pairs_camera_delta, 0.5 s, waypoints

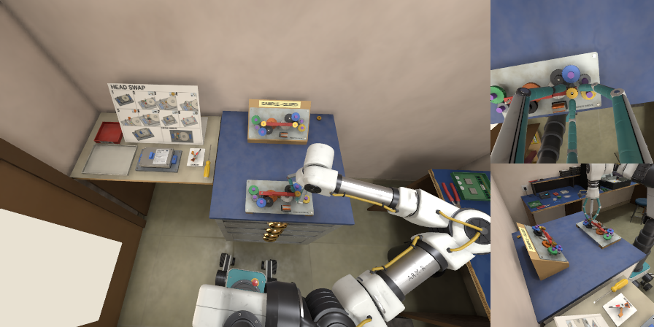R 220 126 883, 0 48 88, 74 59 -32, 30, tips 0 -21 200, 19 11 200, -18 11 199. Base. Camera 908, 0 -48 -88

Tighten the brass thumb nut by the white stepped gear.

position x=-1 y=+1 z=+1 rotation rx=-0.2 ry=+0.5 rz=+0.7 grip=-22 thumb thumb_x=+0 thumb_y=+11 thumb_z=-3 index index_x=-13 index_y=-8 index_z=-4 middle middle_x=+12 middle_y=-7 middle_z=-3 | base forward=+0 left=+0 turn_left=+0.0
